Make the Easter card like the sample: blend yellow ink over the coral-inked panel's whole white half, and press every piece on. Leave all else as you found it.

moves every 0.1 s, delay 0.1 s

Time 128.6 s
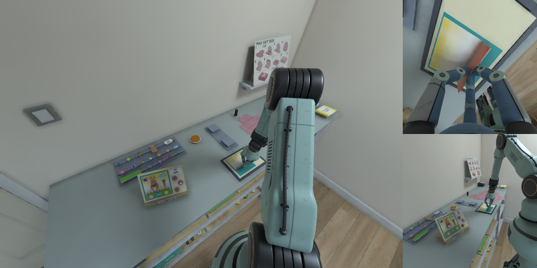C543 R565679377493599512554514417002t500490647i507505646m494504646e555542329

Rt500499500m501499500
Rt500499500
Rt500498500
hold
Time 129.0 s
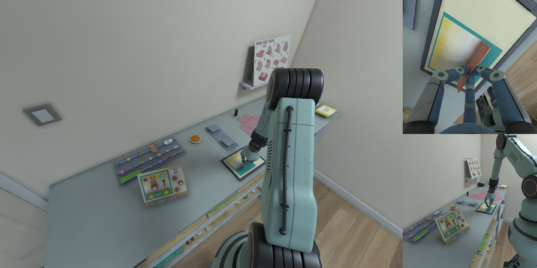C543 R565680377493599512554514417003t500488647i508504646m494504646e555542329

hold
Rt500498500
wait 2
Rt500499500
R500501499t500492499
R501502497496500498500t500492499
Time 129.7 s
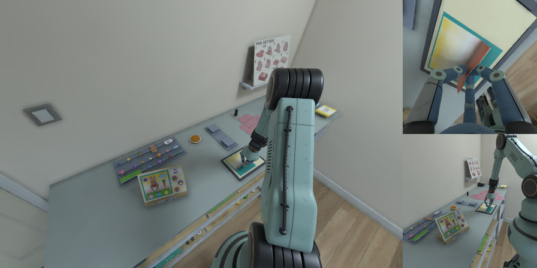C543 R565680376493599512554514417005t500485647i508504646m494504646e555542329

R504503494493500495500t500490500
R505505493492500494500t500488501
R504507493492500494500t500487501
R504508494492500495500t500487500
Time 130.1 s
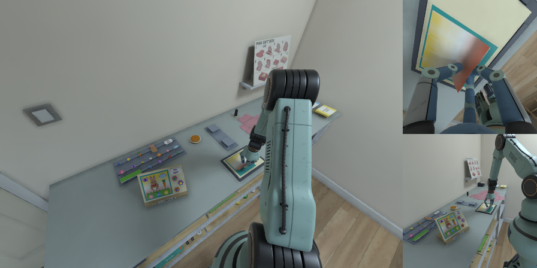C543 R567682373501600500554500416015t500469647i508504646m494504646e553544331

R503508495493500495500t500486500
R502505497495500497500t500488500
hold
Rt500490499
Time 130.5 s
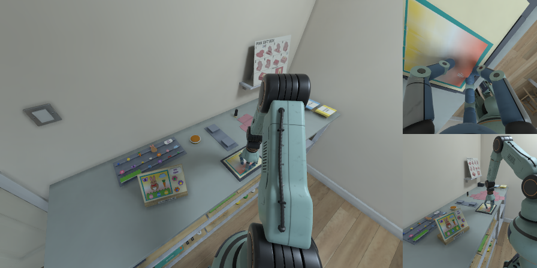C543 R568684372505600493554491416023t500458647i508504646m494503646e552547333

Rt500489499
Rt500489498
hold
Rt500501500
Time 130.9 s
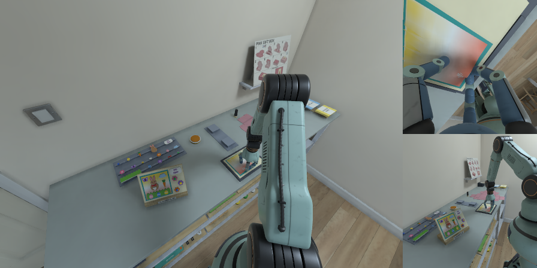C543 R568684371505600493554491416031t500446645i508504646m494503646e552547333

R500501500t500506502
Rt500507502
Rt500511502
R500502499t500515501
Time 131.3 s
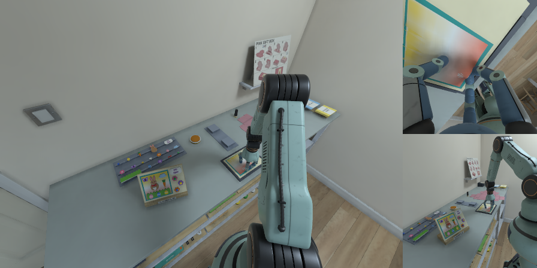C543 R568684372505600493554492416029t500449647i508504646m494503646e552547333

Rt500516500
Rt500513499
Rt500504498i506504500m495504500
Rt500493498
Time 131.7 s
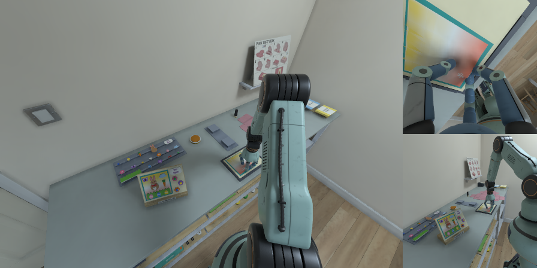C543 R568684372504600493554492416019t500464647i508504646m493503646e552547333

Rt500488499m494504500
Rt500484499i506503499m494503499
Rt500480500i506504500m494503500
Rt500481500i507504500m494503499
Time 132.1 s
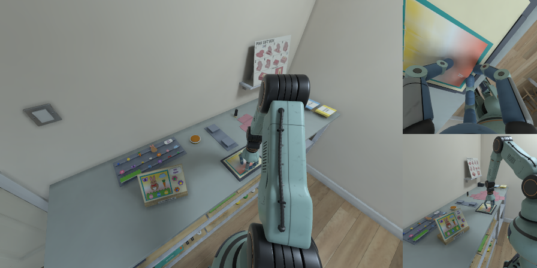C543 R568684371505600493554491416037t500452645i514508645m487508646e552547333

Rt500489502i508505501m493504500
Rt500502503i509505501m492504500
Rt500510503i509505501m491505501
Rt500514502i509505501m491505501
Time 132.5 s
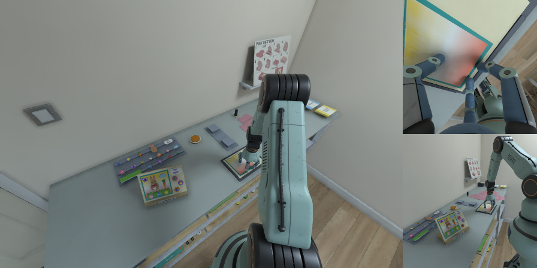C543 R568684372504600493554492416058t500441647i524514646m479512645e552547333

Ri509505500m490506501
R501503499499500499500i508505500m490506501
Rm492505500
Rm495503500
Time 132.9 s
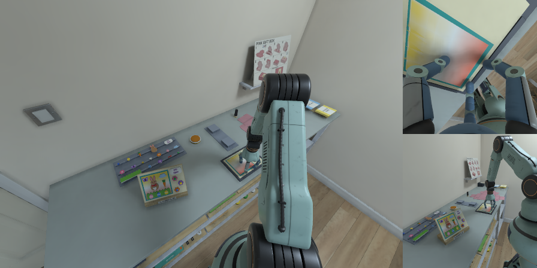C543 R568684372504600494554493416068t500450648i534520647m468518647e552547333

hold
R501499498
R501495498
R500489500
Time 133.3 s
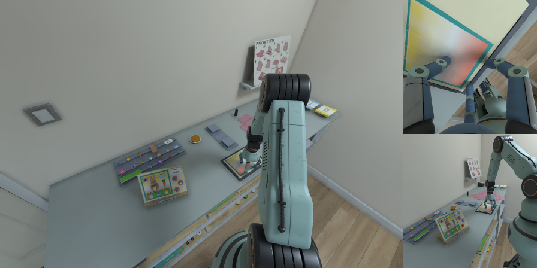C543 R568683371505600494554492416069t500454648i535521646m465520647e552546332

R500484500
R500482500
R500484500
R500491500
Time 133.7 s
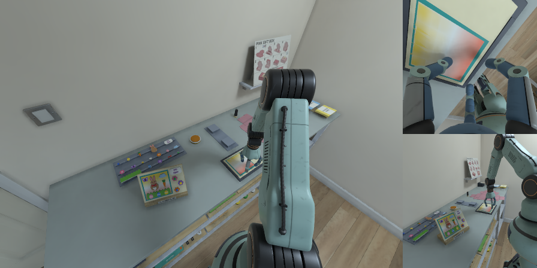C543 R568676372505600493554492416069t500455648i535521646m465520647e551541329

hold
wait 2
Ri501500500
Rt500495501i506503502m494503502
Rt500483502i514508503m486508503
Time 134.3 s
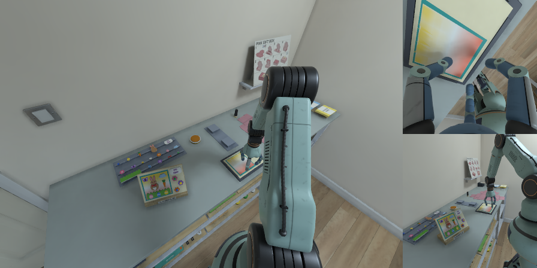C543 R568675372505600493554491416071t500454649i537521647m464521647e551541328

Rt500471500i526515502m474515502
Rt500470497i526515499m473516499
Ri519511498
Ri513507497m487507497
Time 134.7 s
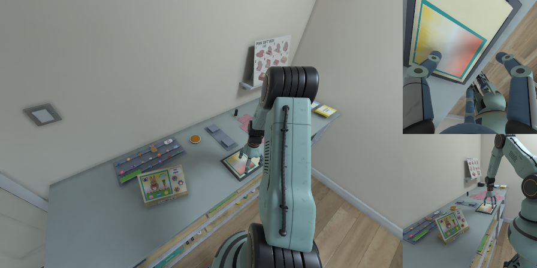C543 R568675372505600493554491416130t500424648i562536649m438536649e551541328

Rt500498499i507504498
Rt500499500
Rt500499500i500500499m500500499
R491500501500496500500t500513500i490494500m510495500
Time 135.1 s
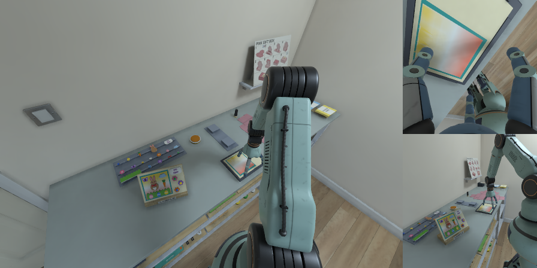C543 R568675372505600493554491416142t500419647i571541647m429540647e551541328

R477501502500489501500t500513500
R460501503500481502500i490494500m510495500
R445502505499475502500t500506499i491495499m509495499
R437502506499471503500t500505500i491495500m509495500
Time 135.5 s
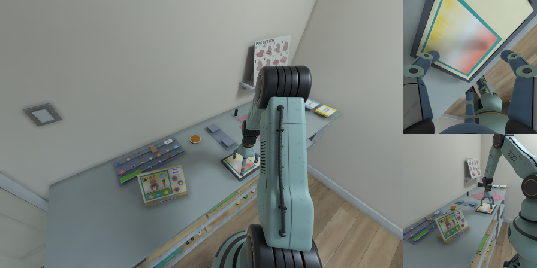C543 R555675373505600494571492430121t500431647i559534647m441535647e542541329

R434502507500469503500t500505500i490494500m509494500
R434502507500470503500t500506500i489494500m510494500
R435503506500470503500t500507500i490494500m510494500
R435503506500469503500t500508500i490494500m510494500
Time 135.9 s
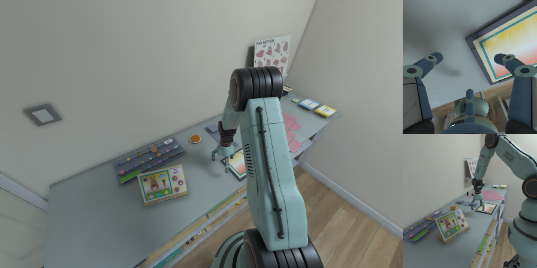C543 R526676376504600495595494469098t500439647i547527647m452528647e526543329

R435503506500470503500t500508500i490494496m510494497
R434502507500470503500t500508500i490494493m510494494
R434503507500469503500t500508500i489494488m510494490
R434503507500469503500t500508499i489494489m511494488
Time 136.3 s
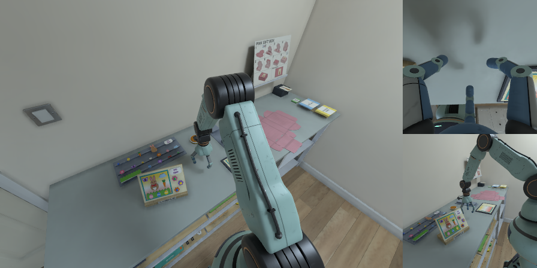C543 R497677379503600497599497516072t500448647i534520642m465520643e511548329

R435503506500470502500t500511494i490495493m510494492
R436502506501470502500t500512490i492495497m509495495
R435502506501470502500t500512488i496498499m502499498
R435503507501470502500t500512491i497498499m504498499
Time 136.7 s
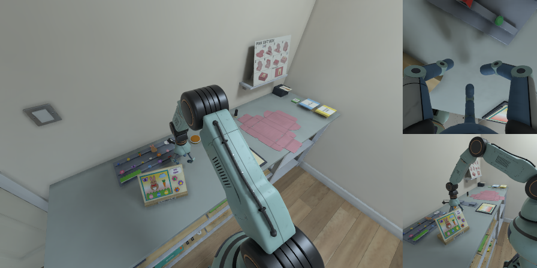C543 R467678381502600498581499559045t500462640i523513633m476514633e497558328

R437503507501471502500t500510495
R445502506500474502500t500508498i499499500
R458502504500481501500t500500502i499499500m501500500
R475501502501489501500t500497501i494496497m505497497
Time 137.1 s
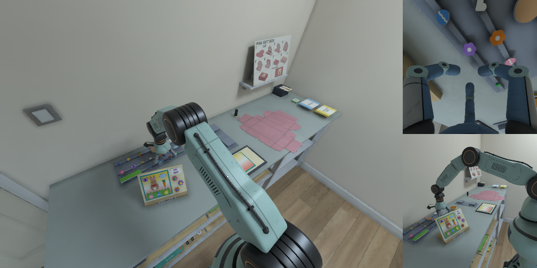C543 R442679384501600499550500586034t500474633i521512632m479512632e486571327

R491500501501496501500t500502499i499500500m500500501
Ri501501501
Rt500504499m498501502
hold
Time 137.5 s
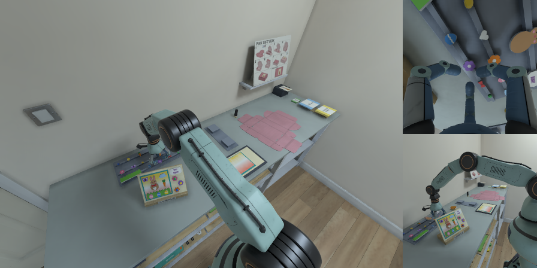C543 R437679384500600500544500590032t500475632i520511632m480512633e485572327

hold
hold
R498509500500499500500
R497517500
R497518499
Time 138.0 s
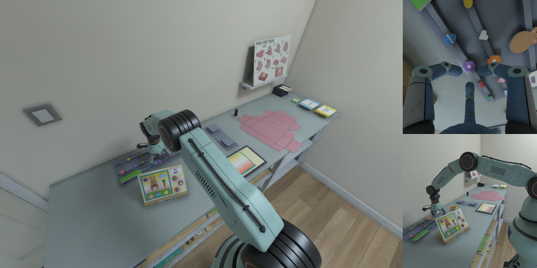C543 R437682384500600500544500590032t500476633i521512633m479512633e484575327

R499513500
R500508500
hold
hold
